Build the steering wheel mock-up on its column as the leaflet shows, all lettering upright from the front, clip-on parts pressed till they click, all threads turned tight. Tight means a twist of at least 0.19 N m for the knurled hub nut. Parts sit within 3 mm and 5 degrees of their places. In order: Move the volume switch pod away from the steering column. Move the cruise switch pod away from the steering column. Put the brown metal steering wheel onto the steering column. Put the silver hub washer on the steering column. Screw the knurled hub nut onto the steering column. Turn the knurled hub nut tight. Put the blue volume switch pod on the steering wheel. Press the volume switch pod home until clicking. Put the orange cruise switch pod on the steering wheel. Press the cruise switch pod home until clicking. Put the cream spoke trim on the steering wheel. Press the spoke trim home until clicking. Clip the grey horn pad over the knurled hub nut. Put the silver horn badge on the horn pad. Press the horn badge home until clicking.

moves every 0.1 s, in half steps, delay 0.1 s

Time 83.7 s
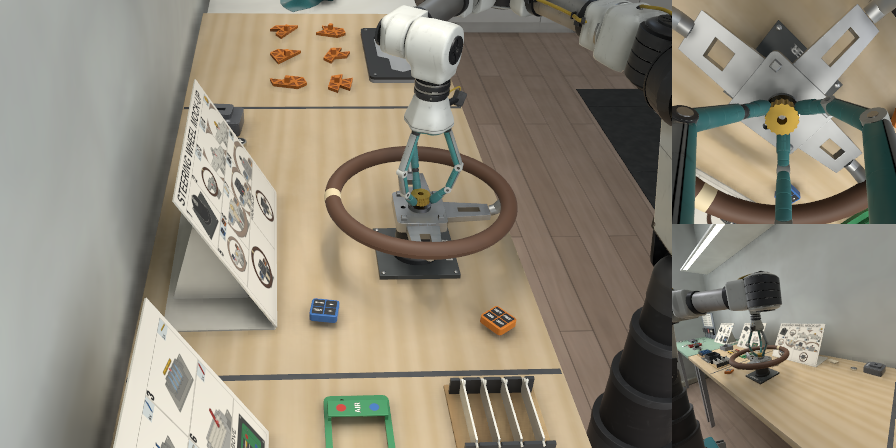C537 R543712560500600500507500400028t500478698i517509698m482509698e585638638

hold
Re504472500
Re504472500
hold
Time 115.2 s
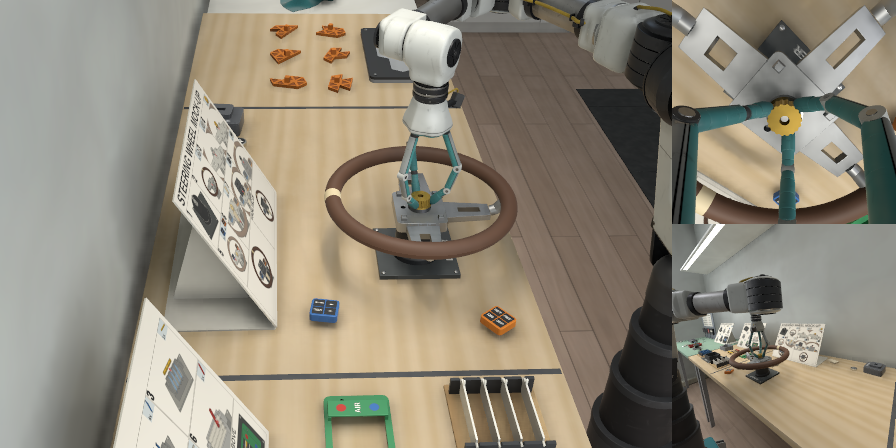C537 R543714561500600500527500404027t500481697i519506699m486514698e585639638

Rt500516495i468494489m522481490
R501494498t500501500i500500501m501500500
R500482496500502500500t500499500i501501500m499500500e505488503
R497462494500498500500t500499500m498500500
R483450477500484500500t500499500i500501499m498500500
R462448453500462500500t500498500i500501500m498501500
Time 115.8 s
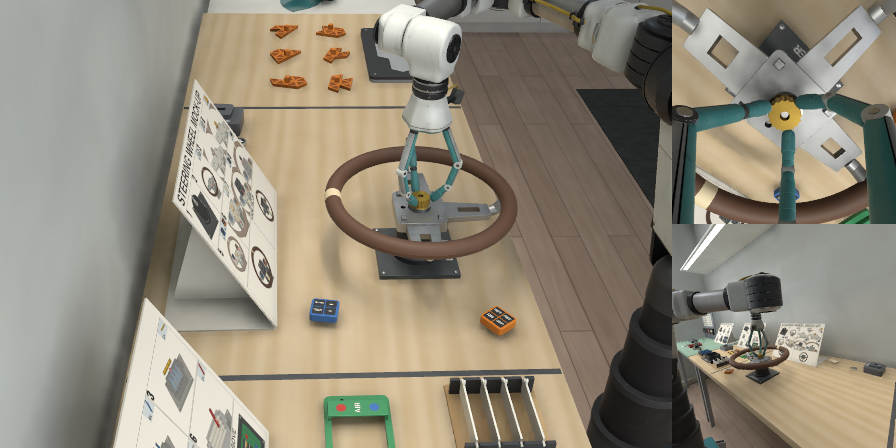C537 R542709560500600499529499404032t500478698i522508699m484515699e584637638

R438460427500440500500t500490500i507506500m490503500
R420470410500424500500t500484501i512510500m485505500
R412480401502414501500t500486501i511510500m485505500
R409482397501410503500
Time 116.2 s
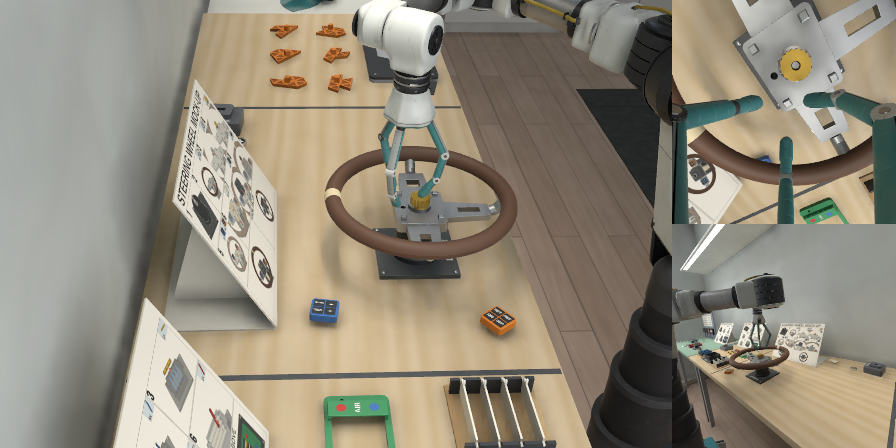C537 R531704547501600500563499422061t500463699i532517699m469520699e570635626

R409484394499408502500m496501501e416490401
R409484394499408502500i501501500
R409490394499408502500
R409502394499408502500t500499501m500499500
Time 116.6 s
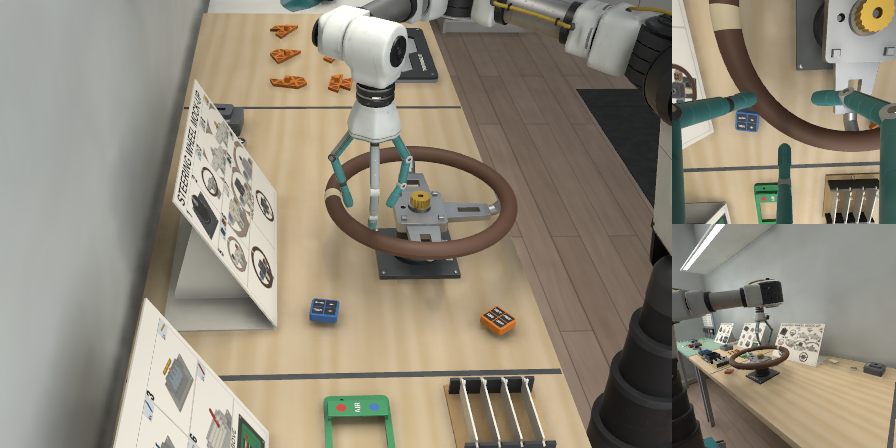C537 R515702530501600500593499463067t500460699i535519699m465521700e556633608

R415528403499416502500
R428560417498426503500i500501500
R446590437498444503500
R466608459498464503500
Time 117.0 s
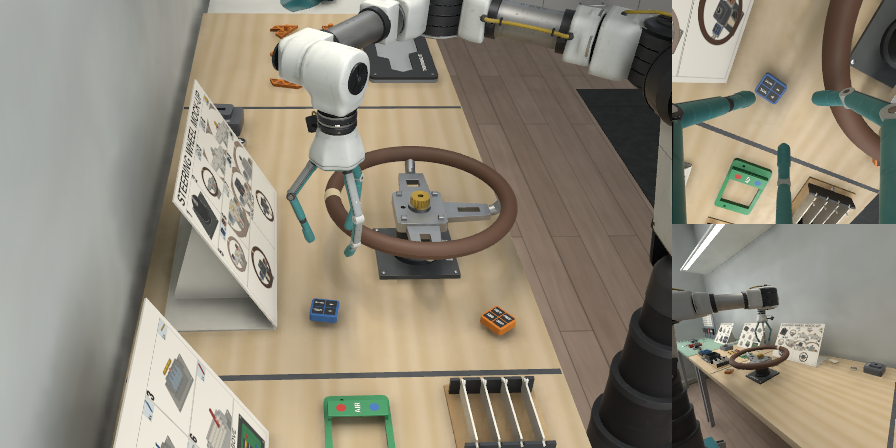C537 R502710516501600500600499506068t500459700i535520699m465520700e547637592

R482604478500480504500
R494586490
R500560496
hold
